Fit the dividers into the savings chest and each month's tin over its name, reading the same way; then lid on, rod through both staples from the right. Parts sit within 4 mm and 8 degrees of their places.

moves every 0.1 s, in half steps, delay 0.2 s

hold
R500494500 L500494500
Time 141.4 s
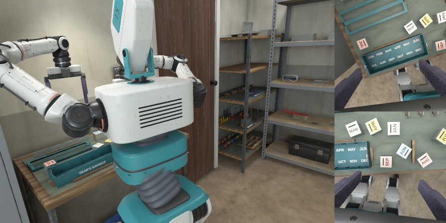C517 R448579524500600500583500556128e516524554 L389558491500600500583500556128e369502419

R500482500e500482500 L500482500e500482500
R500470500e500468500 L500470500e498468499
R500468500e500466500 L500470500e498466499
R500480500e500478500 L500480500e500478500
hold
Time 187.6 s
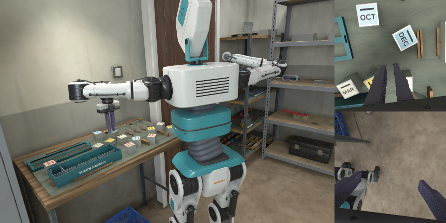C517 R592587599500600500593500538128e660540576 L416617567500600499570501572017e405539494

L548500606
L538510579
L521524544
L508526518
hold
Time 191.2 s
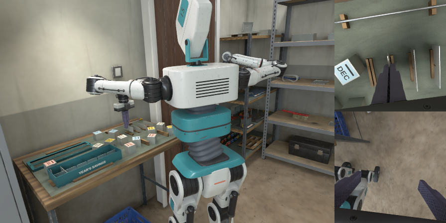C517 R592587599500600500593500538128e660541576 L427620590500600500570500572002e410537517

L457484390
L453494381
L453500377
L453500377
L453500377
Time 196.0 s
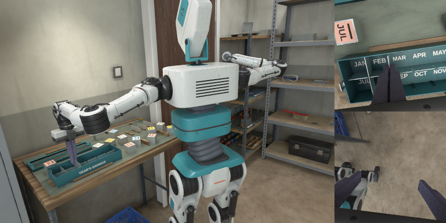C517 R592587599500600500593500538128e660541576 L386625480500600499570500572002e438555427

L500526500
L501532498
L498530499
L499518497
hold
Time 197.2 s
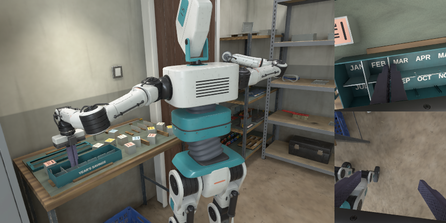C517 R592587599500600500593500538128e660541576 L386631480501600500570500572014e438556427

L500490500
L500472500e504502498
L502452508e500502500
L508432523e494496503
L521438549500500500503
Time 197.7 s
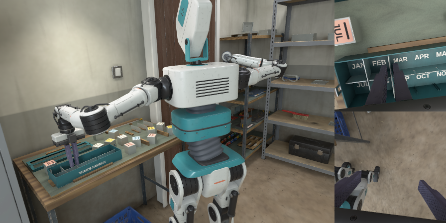C517 R592587599500600500593500538128e660541576 L386626480500600500570500572014e438556427

L536468583
L546492609
L552500619e438488557
L553500620e436486565
L552500619e435482578
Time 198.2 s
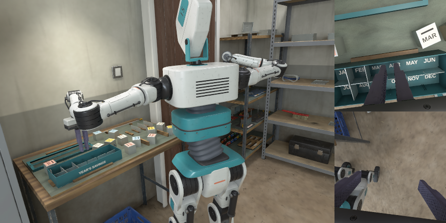C517 R592587599500600500592500538128e660541576 L397617507500600499570501572017e427553436

L552500619e436476588
L552500622
L553502620
L551500621
L551500621
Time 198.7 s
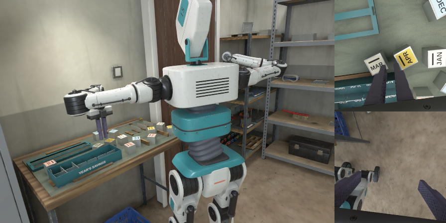C517 R592587599500600500593500538128e660541576 L411617540500600499570501572017e410545463

L553500620
L551500621e494470628
L551500621e506474630
L551498621
L553500620
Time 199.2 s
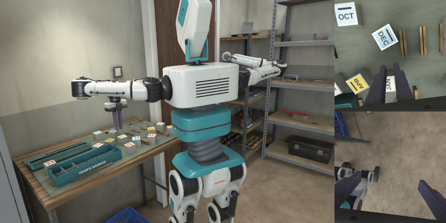C517 R592587599500600500593500538128e660541576 L424617570500600499570501572017e405538499

L550502614
L544504605
L533512579
L518522545e523506541
L504522516
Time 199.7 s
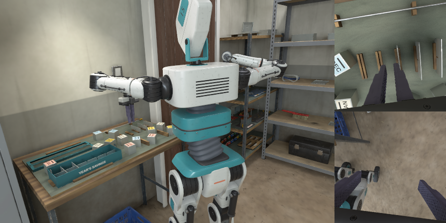C517 R592587599500600500593500538128e660540576 L437619599501600499570501572017e415539529

L500512504
L498504499502500501500
L498500499
hold
hold
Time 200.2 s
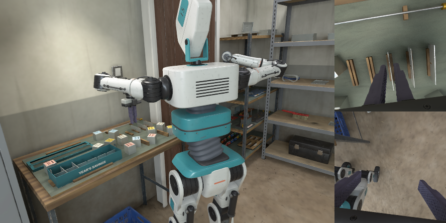C517 R592587599500600500593500538128e660541576 L437622601500600500570500572017e417539531

L500520500
L500540500
L498548499
L498542499
L500526500
hold
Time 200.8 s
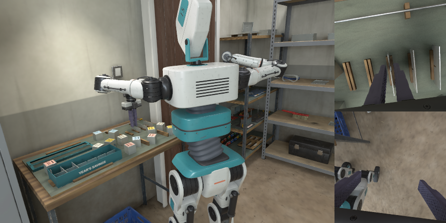C517 R592587599500600500593500538128e660541576 L437630601500600500570500572017e417544532

hold
L500498500500500500483
hold
hold
hold
hold
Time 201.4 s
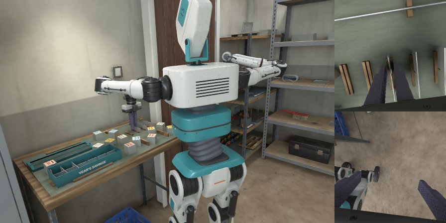C517 R592587599500600500593500538128e660541576 L437632601500600500570500572017e417544532

hold
hold
hold
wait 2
L500482500
L498458499
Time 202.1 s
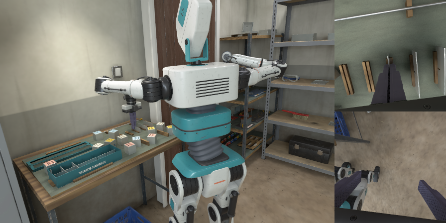C517 R592587599500600500593500538128e660541576 L437632601500600500570500572002e417544532

L497428494e493460484
L492412482
L481428448
L467460412
L457486390
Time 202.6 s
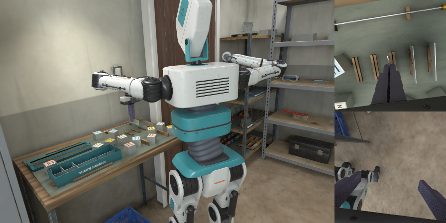C517 R592587599500600500593500538128e660541576 L435614596500600500570500572002e413536524

L453496381
L453500377
L451500376
L452502374
L452502374
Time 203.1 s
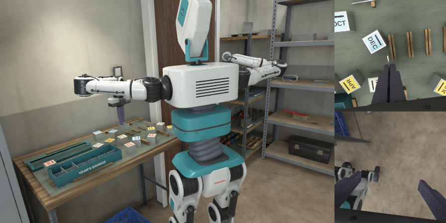C517 R592587599500600500593500538128e660541576 L421612560500600501570500572002e405539490

L451500376
L451498376
L451500376e552540380
L451500376e562544388
L451502376e569538399
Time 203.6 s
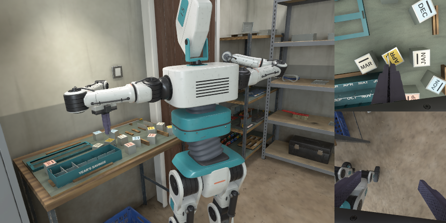C517 R592587599500600500593500538128e660541576 L410612529500600501570500572002e414548454

L450500375e573532413
L452500378e570526429
L456502387e563508442
L467502417e543488460
L479500449e524484479
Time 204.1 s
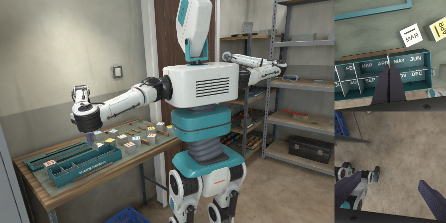C517 R592587599500600500593500538128e660541576 L397612494500600501570499572002e433556431

L489500475
hold
hold
hold
L499522502
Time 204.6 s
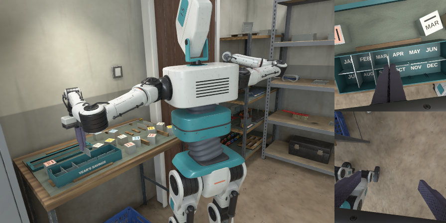C517 R592587599500600500593500538128e660541576 L395612489500600500570500572002e437554428

L499544502
L500548500
L500540500e503508499
L500530500
L500518500
